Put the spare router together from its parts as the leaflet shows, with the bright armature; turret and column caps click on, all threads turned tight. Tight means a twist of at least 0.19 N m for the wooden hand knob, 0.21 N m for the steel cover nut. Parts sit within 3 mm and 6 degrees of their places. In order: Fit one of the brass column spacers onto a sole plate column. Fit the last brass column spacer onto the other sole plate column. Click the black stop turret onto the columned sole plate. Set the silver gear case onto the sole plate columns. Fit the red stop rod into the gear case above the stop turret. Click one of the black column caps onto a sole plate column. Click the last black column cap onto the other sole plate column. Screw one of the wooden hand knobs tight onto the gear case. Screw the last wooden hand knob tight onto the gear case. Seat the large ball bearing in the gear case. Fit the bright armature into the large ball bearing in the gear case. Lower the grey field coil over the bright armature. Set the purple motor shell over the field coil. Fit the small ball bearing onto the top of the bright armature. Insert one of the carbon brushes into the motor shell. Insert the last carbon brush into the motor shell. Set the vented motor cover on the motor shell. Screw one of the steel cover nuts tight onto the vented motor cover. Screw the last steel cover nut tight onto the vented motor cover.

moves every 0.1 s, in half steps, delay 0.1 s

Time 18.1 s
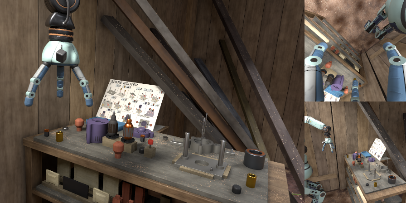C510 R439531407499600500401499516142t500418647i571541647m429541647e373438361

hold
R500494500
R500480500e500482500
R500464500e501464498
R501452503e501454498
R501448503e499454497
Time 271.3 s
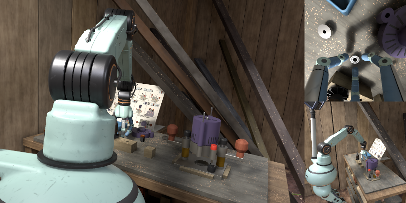C510 R471595528499600499594500465038t500473647i523513646m477514646e469473463

R500506500
hold
Rt500506500i495497500m504497500
Rt500512500i490494500m510494500
Rt500512500i490494500
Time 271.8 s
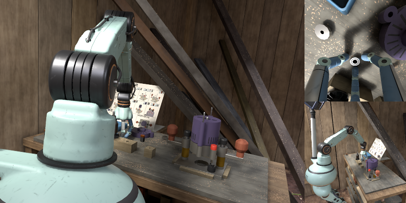C510 R471596528500600500594500465033t500476647i521512647m478512646e469474464

Rt500511500i490494500m510494500
Rt500502498i497498498m502499498
Rt500505496i493496495m507496495
Ri492495494
hold
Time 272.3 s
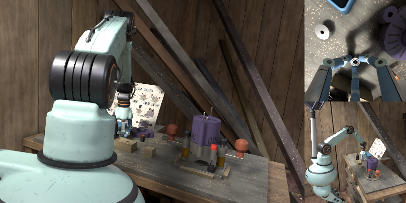C510 R471596528500600500594500465021t500482646i516509646m484509646e469474464

Ri493496496
hold
hold
R500488500t500507497i491495496m509496496
R504472497
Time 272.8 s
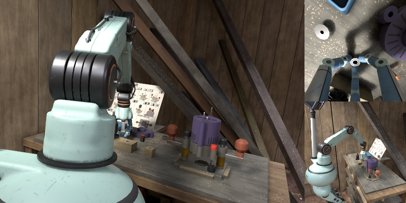C510 R471595528500600499594500465020t500482646i516509646m484509646e469474464

R518456487t500508496m509495495
R536444473
R557436459i490494495
R570438450
R577444445
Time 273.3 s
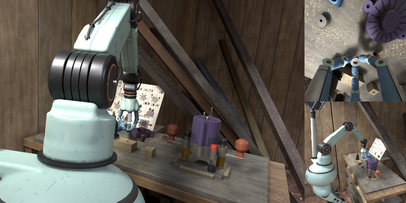C510 R480582521500600500594500465020t500483646i516509646m484509645e473463458

R580448444
R578450443
R579448441
R581448442
R580450444
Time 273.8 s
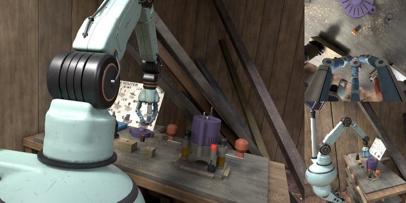C510 R504567504500600500594500465020t500483646i516509646m484509645e483447442

R578452443
R578452443
R578450443
R578450443
R578450443
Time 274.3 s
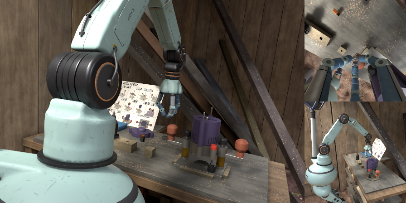C510 R526553489499600500594501465020t500483646i516509646m484509645e489439430

R581450442
R581450442
R579454441
R578460443
R574472448
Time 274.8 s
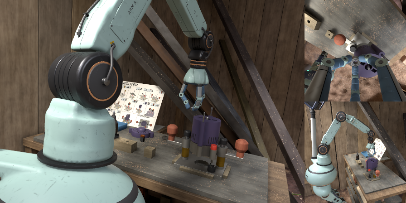C510 R547541474499600500594501465020t500483646i516509646m484509645e495435420

R556494461
R538514474
R517524488
R504524497
R500516500
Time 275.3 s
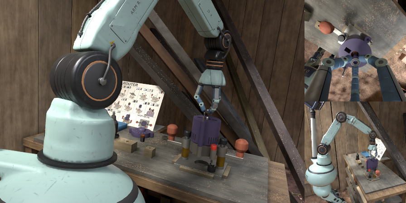C510 R556543468499600500594501465020t500483646i516509646m484509645e499436419

hold
hold
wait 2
R497502501
R496504503502502501500
R497508501
